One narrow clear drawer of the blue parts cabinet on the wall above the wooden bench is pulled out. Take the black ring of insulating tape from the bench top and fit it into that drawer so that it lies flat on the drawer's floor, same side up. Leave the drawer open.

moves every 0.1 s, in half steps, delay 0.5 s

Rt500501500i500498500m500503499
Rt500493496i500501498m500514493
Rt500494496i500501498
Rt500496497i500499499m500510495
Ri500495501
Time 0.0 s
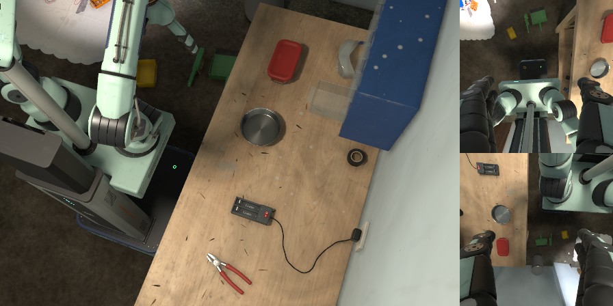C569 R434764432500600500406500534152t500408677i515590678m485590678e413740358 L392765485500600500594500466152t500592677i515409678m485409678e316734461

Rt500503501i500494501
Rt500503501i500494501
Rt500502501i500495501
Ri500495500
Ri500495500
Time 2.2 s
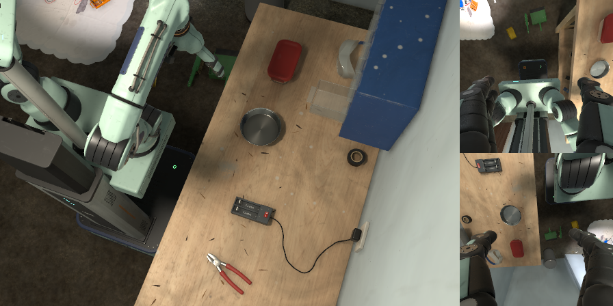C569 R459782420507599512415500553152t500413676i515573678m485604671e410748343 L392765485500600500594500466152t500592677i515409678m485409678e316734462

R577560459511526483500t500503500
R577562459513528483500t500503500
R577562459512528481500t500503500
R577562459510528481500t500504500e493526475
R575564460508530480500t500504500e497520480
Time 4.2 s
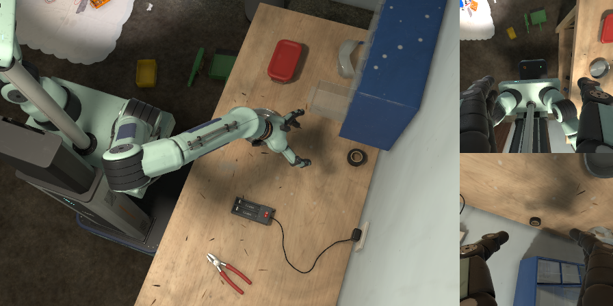C569 R538847383569572502494503600129t500437676i515573678m485604672e424755338 L392765486500600500594500466152t500592677i515409678m485409678e316734462

R560544483497516486500t500499500
R564546483498516488500e576570485
R566548482498516488500e576578487
R566546482497512491500e566572493
R562540484498508494500
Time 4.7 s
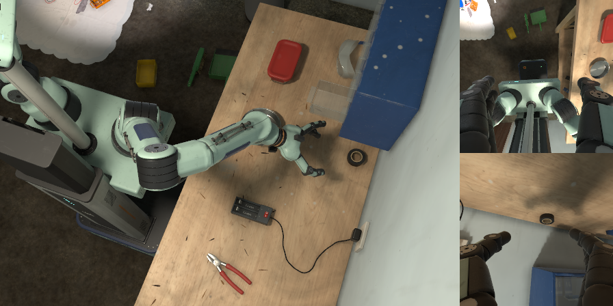C569 R552859378576564491510503600127t500439675i515573678m485604672e443764337 L392765485500600500594500466152t500592677i515409678m485409678e316733462

R548528487
R536518489
R523508492
R512504498
hold
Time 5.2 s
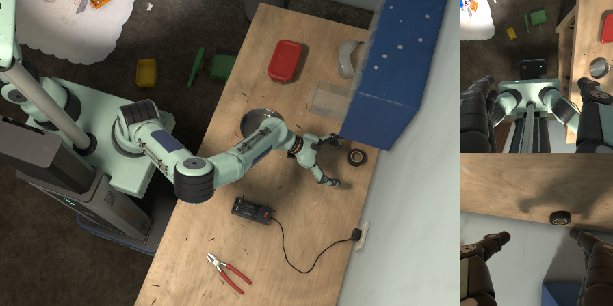C569 R569872373579558481521503598128t500438675i515573678m485604672e461782335 L392765485500600500594500466152t500592677i515409678m485409678e316734461

hold
hold
hold
R508508497
R518516496
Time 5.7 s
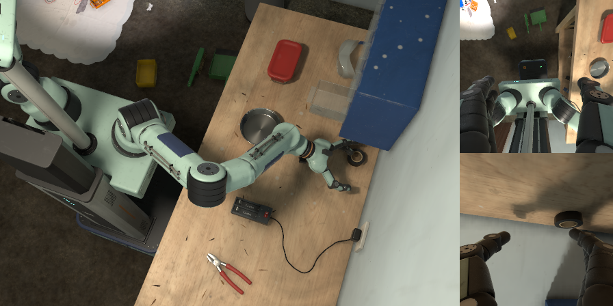C569 R574875372579558481522503598128t500438675i515573678m485604672e464787334 L392765485500600500594500466152t500592677i515409678m485409678e316734461

R523524494
R524524496
R522522496
R520520497
R513516495
R508508499
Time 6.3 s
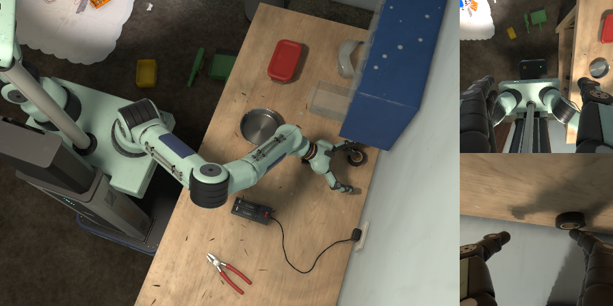C569 R578879371579558481522503598128t500438675i515573678m485604672e466790334 L392765485500600500594500466152t500592677i515409678m485409678e316734461

R504502499
hold
hold
R490500502499500504500
R478500504501500508500
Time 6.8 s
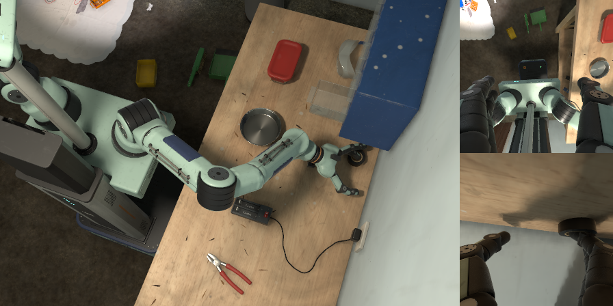C569 R582883370580557481522503598128t500438675i515573678m485604672e470796334 L392765485500600500594500466152t500592677i515409678m485409678e316734462

R463498503502500516500
R452498503504500522500
R444498503506500528500
R440498505506500534500
R440498505506500538500e480452514
